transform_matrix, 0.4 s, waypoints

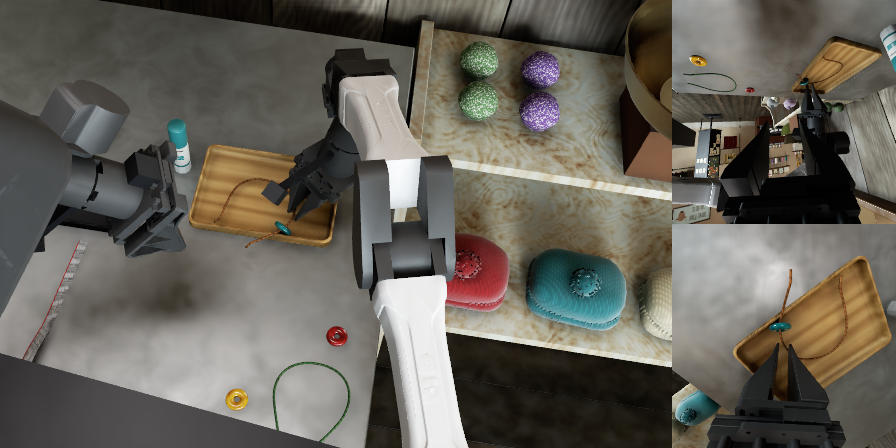R 508 -39 27, -6 22 -97, 55 82 15, 13. L 353 69 162, 38 -64 -67, 87 49 3, 41. Camera -99 -191 983, 53 8 -84, 25 -97 6
right matrix: -0.835 0.547 -0.058 0.508 0.524 0.822 0.222 -0.039 0.169 0.155 -0.973 0.027; gripper: 0.013
left matrix: -0.311 0.870 0.383 0.353 0.592 0.492 -0.638 0.069 -0.743 0.028 -0.668 0.162; gripper: 0.041

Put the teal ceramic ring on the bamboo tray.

right matrix: -0.836 0.547 -0.046 0.514 0.525 0.820 0.227 -0.056 0.162 0.166 -0.973 0.084
left matrix: -0.312 0.870 0.382 0.353 0.592 0.492 -0.638 0.069 -0.743 0.028 -0.669 0.162
